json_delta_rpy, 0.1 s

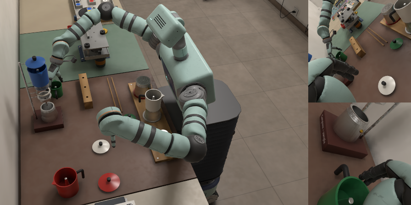R 661 -212 62, 0 0 -100, 73 69 0, 81, tips 13 -8 104, 18 87 105, 3 86 106. L 474 327 256, 0 0 -100, -8 100 0, 81, tips 13 13 102, 18 -92 103, 3 -92 104. Base. Camera 565 1088 1177, -22 -67 -70, -96 28 4

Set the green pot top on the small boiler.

{"right": {"position": {"x": 0.0, "y": 0.1, "z": -0.4}}}
